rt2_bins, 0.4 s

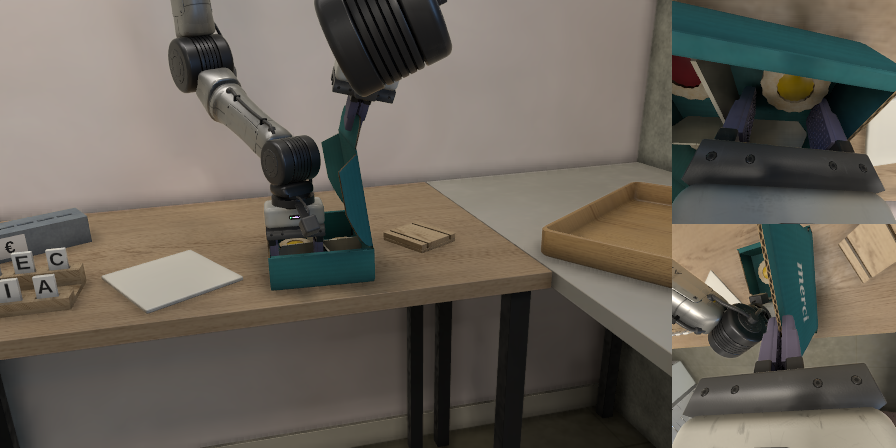R 237 -51 1047, -13 39 -91, 94 -26 -24, 2. L 131 -38 818, -1 0 -100, -96 27 0, 59. Base. Camera -139 -894 1181, 35 88 -32, 92 -39 -4

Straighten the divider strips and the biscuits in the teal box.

0 128 128 128 128 128 128 254 126 123 128 128 128 128 96 128 128 128
